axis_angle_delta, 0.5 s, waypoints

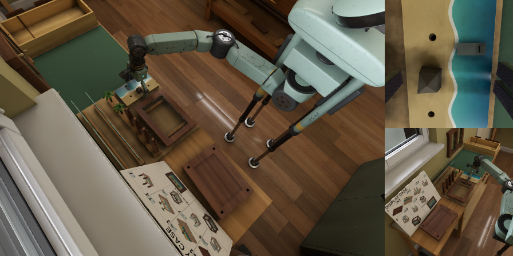R 664 -520 24, 21 1 -98, 3 -100 0, 120. Base. Camera 878 69 894, -30 -27 -91, -76 64 7

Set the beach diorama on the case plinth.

position: 0.0 0.0 0.0; rotation: -0.83 -0.54 -0.12 0.1; gripper: 9.7
base: 0.0 0.0 0.0
